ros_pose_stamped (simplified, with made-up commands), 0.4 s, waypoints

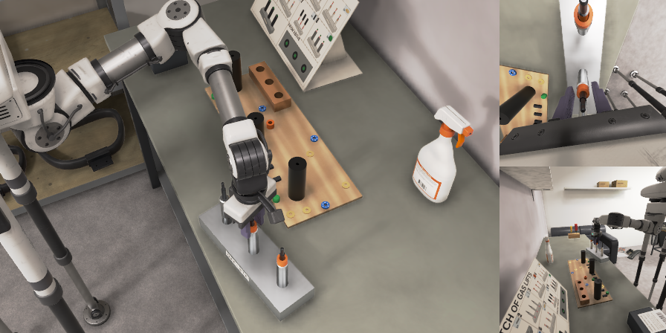R 572 -306 145, 0 0 -100, -91 -42 0, 33. Base. Camera 318 -953 1209, 23 58 -78, 91 -42 -4
pose: {position: {x: 0.5720, y: -0.3058, z: 0.1446}, orientation: {x: -0.843, y: 0.538, z: 0.002, w: 0.002}}
gripper: {position: 0.0329}
base: {forward: 0.0000, left: 0.0000, turn_left: 0.000}

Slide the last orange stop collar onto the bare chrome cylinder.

pose: {position: {x: 0.5791, y: -0.2996, z: 0.2058}, orientation: {x: -0.843, y: 0.538, z: 0.001, w: 0.003}}
